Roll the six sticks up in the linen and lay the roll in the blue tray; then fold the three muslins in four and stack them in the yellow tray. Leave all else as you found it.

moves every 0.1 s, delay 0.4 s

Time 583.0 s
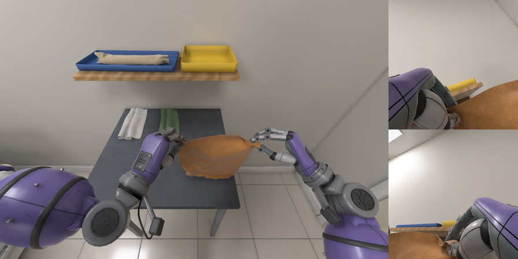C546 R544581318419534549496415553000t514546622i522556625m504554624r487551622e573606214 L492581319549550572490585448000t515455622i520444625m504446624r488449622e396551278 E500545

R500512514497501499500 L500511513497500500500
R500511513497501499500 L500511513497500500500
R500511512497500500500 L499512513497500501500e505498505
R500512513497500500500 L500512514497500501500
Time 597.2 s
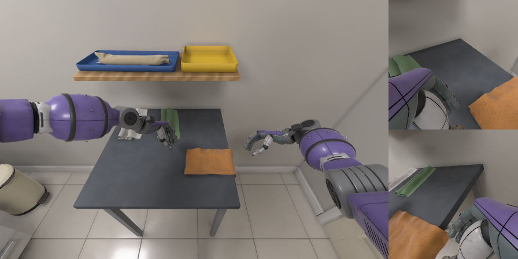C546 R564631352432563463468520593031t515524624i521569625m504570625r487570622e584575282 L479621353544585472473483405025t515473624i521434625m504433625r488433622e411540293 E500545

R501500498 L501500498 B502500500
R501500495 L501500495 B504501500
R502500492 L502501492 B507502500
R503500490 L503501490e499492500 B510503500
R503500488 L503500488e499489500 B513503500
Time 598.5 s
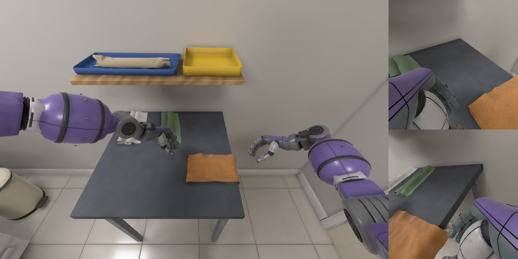C545 R564630341432563463468520593031t515524624i521569625m504570625r487570622e589582267 L480620342544585472474483405025t515473624i521434625m504433625r488433622e408532291 E500545

Le500500500
Le500501500
Le499499499
Le500500500
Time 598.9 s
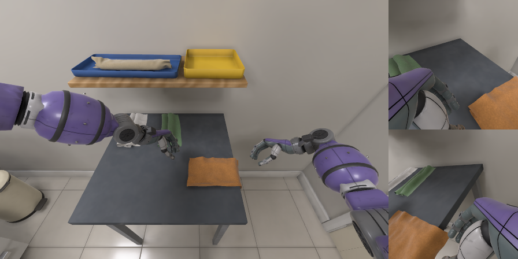C545 R565626339433563461467521592031t515524624i521569625m504570625r487570622e592579264 L480616338544585473475483405025t515473624i521434625m504433625r488433622e410523290 E500545

Le500500500
Le500499500
Le500499500
Le500500500
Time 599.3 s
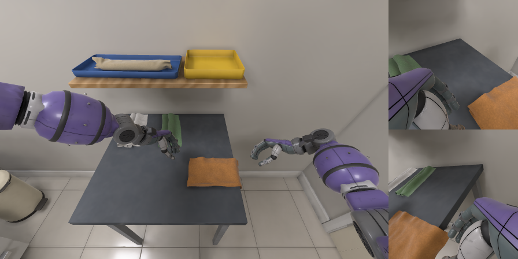C545 R565626338433563462467520592031t515524624i521569625m504570625r487570622e592579264 L481616338544585473475483405025t515473624i521434625m504433625r488433622e410523290 E500545

R500500500 Le500500500
Le500500500
R500500500 L500500500
hold
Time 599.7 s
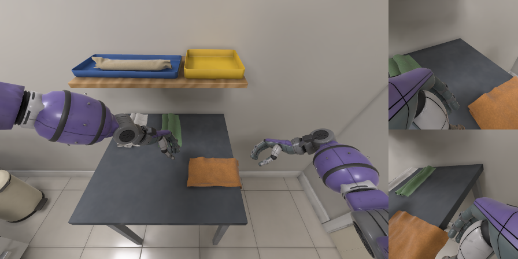C545 R565626338433563461466520592031t515524624i521569625m504570625r487570622e592579264 L481616338544585473475483405025t515473624i521434625m504433625r488433622e411523290 E500545

L502501498500501501500t500501500i500498500m500499500r500498500e502499501
L507502496502502503500e503501502
L514504492504503506500t500505500i500495500m500495500r500495500e503506502
L522505489507504509500e500518501
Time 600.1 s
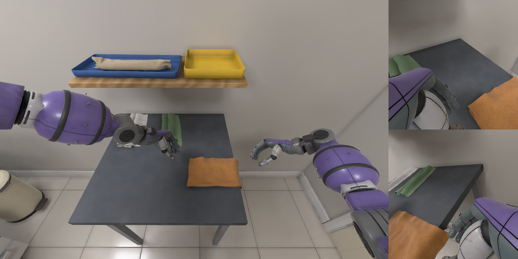C545 R565626338433563461466520592031t515524624i521569625m504570625r487570622e592579264 L481616338544585473475483405025t515473624i521434625m504433625r488433622e411523290 E500545

L526505489509505511500t500505500i500496500m500496500r500496500
L527506489510506512500t500505500i500496500m500496500r500495500
L527505489510506511500i500496500m500496500
L528507486510506511500t500506500i500494500m500494500r500494500
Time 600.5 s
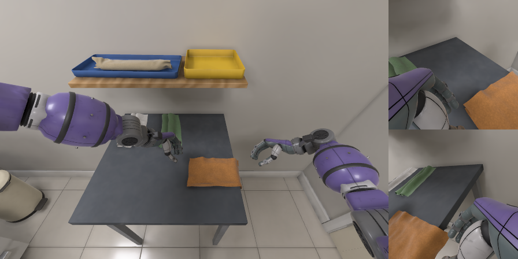C545 R565626338433563461466520592031t515524624i521569625m504570625r487570622e592579264 L484617335538589475473485405031t515476624i521430625m504430625r488430622e412524291 E500545

L528507486510506512500t500504500i500496500m500496500r500497500
L529507486510506512500t500507500i500494500m500494500r500494500
L526506488509506511500t500504500i500497500m500497500r500497500e532505511
L520505490506505508500t500505500i500495500m500495500r500495500e528502509
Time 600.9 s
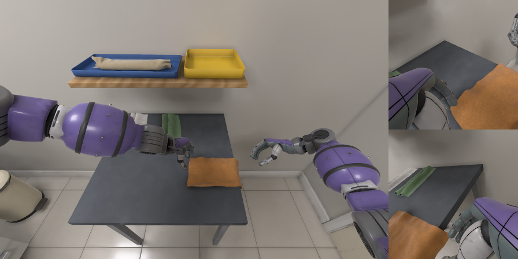C545 R565626338433563461467520592031t515524624i521569625m504570625r487570622e592579264 L495620331521597485467493406042t515481624i521425625m504425625r488424622e415532293 E500545

L513504493504503506500
L506503496502501503500
hold
hold
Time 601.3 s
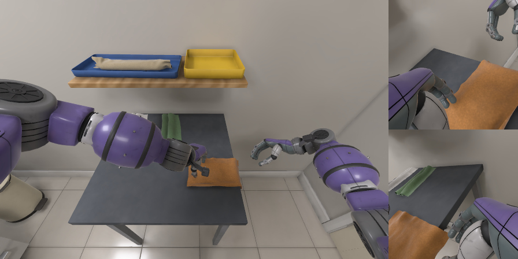C545 R565626338433563461466520592031t515524624i521569625m504570625r487570622e592579264 L506623326504600497460499409054t515488624i521419625m504419625r488418622e427536298 E500545

hold
Le497505498
Le490518494
Le485529490
Le484535487
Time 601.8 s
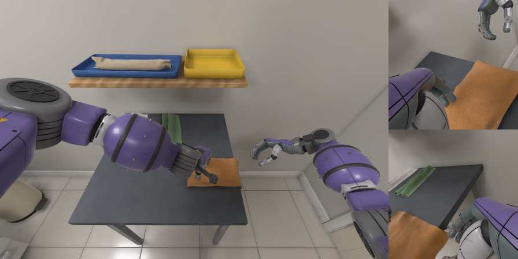C545 R565626338433563461466520592031t515524624i521569625m504570625r487570622e592579264 L508623325500600500458500409059t515490624i521416625m504416625r488416622e432537299 E500545

Le487536485
Le489536484
Le492535483
Le495534482
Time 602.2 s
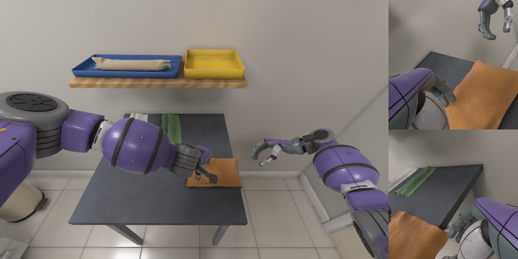C545 R565626338433563461466520592031t515524624i521569625m504570625r487570622e592579264 L508624325500600500458500409060t515490624i521416625m504416625r488416622e429543297 E500545

Le497532481
Le499522487
hold
hold
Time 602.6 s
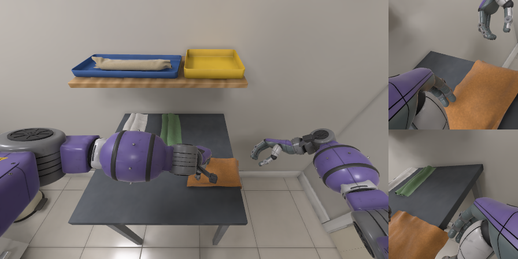C545 R565626338433563461467521592031t515524624i521569625m504570625r487570622e592579264 L508624325500600500458500409060t515490624i521416625m504416625r488416622e424558291 E500545

hold
hold
R499500498 L499500498 B501499500
R497500496 L497500496 B504498500
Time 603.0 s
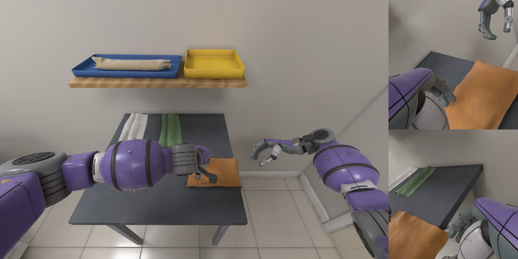C545 R565626338433563461466520592031t515524624i521569625m504570625r487570622e592579264 L508624325500600500458500409060t515490624i521416625m504416625r488416622e424567286 E500545

R496500494 L496501494 B506496500
R495501493 L495501492 B509495500
R494501490 L494500490 B510493499
R492500489 L492500489 B512492499
R492500488 L492500488 B512492500
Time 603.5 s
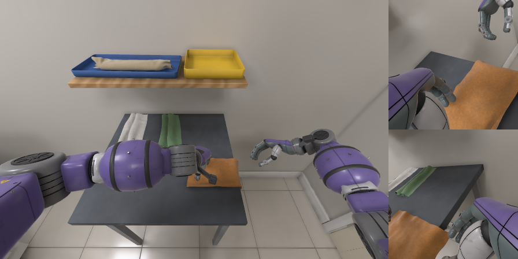C545 R565626338433563461466520592031t515524624i521569625m504570625r487570622e592580264 L507623324500600500458500409060t515490624i521416625m504416625r488416622e423567286 E500545

R492500487 L492500487 B513492500
R492500488 L492500488 B513492499
R492500489 L492500489 B512493499
R493500490 L493501490 B511493500
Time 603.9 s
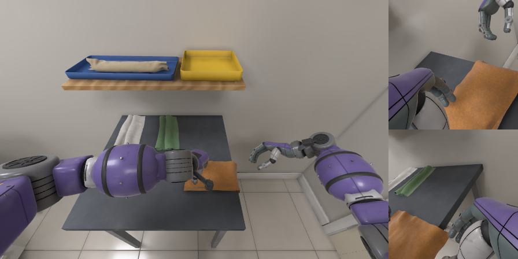C544 R562628332433563462467520592031t515524624i521569625m504570625r487570622e594585256 L505626319500600500458500409060t515490624i521416625m504416625r488416622e420570282 E500545

R494500491 L494500491 B509494500
R495500493 L495500493 B507496500
R497500496 L497500496 B505497500
L498500498
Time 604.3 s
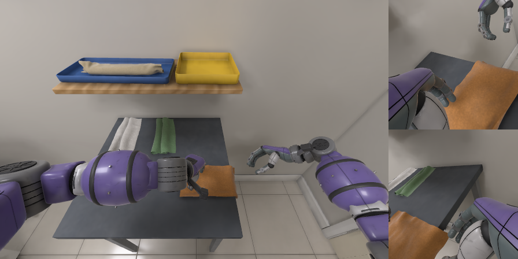C544 R560629329433563461466520592031t515524624i521569625m504570625r487570622e597587253 L503627316500600500458500409060t515490624i521416625m504416625r488416622e418571281 E500545

hold
R500500499
hold
L500500500
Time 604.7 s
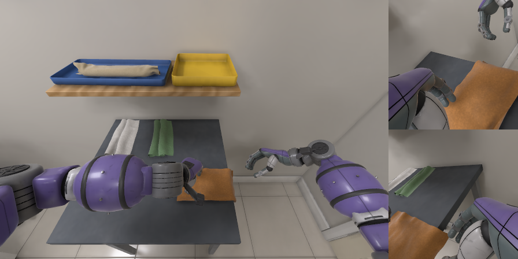C545 R557628325432563462467520592031t515524624i521569625m504570625r487570622e595587248 L500626312500600500457500410060t515490624i521416625m504416625r488416622e414570279 E500545

hold
hold
R500501499504499500500 L500503500
R499502497508497501500 L500507500
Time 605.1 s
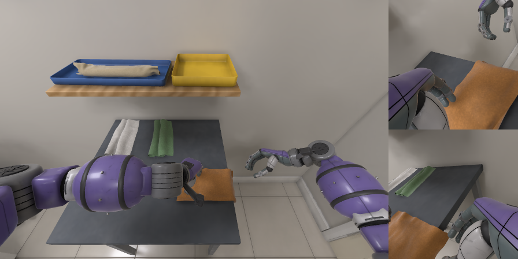C545 R557628325432563462467520592031t515524624i521569625m504570625r487570622e596587247 L500626312500600500457500410060t515490624i521416625m504416625r488416622e414570279 E500545

R499503496512496502500 L500512499
R498503495515495503500 L500514499
R498503494517494503500 L500514499
R498504494517494502500 L500511499
R499505494517494502500 L501508499
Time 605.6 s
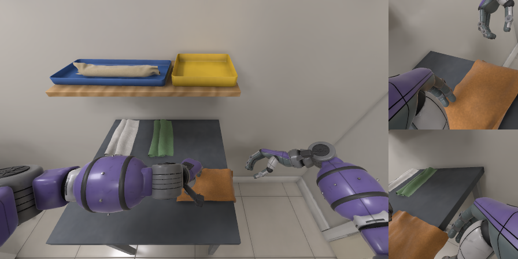C545 R557629324433565464466515593031t515524624i521569625m504570625r487570622e595588246 L500627312500600500457500410060t515490624i521416625m504416625r488416622e414571279 E500545

R499504494517494503500t500499500i500502500m500501500r500502500 L500505500
R498505494517493503500 L500504500
R498505494517493503500 L499503500
R499505494517494503500t500499500 L500503500
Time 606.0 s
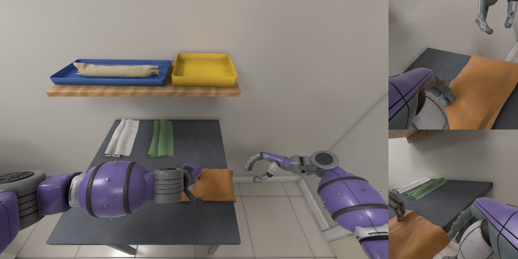C545 R557630323433569473459495591031t515524624i521569625m504570625r487570622e594591241 L500632311500600500457500410060t515490624i521416625m504416625r488416622e415573277 E500545

R499505494517494503500
R498505494517494502500 L500501499
R498505494517494502500 L499500498
R499504494517494503500 L497500496
